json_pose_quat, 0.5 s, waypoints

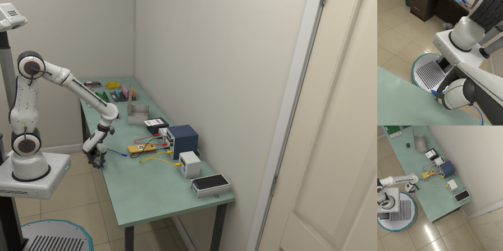R 359 131 31, 29 5 -96, -89 -35 -28, 0, tips 22 63 175, 22 84 177, 9 64 89, -15 61 80, -31 60 72. Base. Camera 762 -1201 962, 3 90 -44, 100 1 9
{"arm": {"position": [0.359, 0.131, 0.031], "rotation": [0.103, -0.814, 0.563, -0.105], "gripper": 0.000, "thumb": [0.022, 0.063, 0.175], "index": [0.022, 0.084, 0.177], "middle": [0.009, 0.064, 0.089], "ring": [-0.015, 0.061, 0.080], "little": [-0.031, 0.060, 0.072]}, "base": [0.000, 0.000, 0.000]}

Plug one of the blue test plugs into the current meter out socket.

{"arm": {"position": [0.360, 0.125, 0.030], "rotation": [0.106, -0.813, 0.561, -0.110], "thumb": [0.026, 0.098, 0.158], "index": [0.029, 0.048, 0.161], "middle": [0.009, 0.064, 0.088], "ring": [-0.015, 0.061, 0.079], "little": [-0.031, 0.059, 0.073]}}
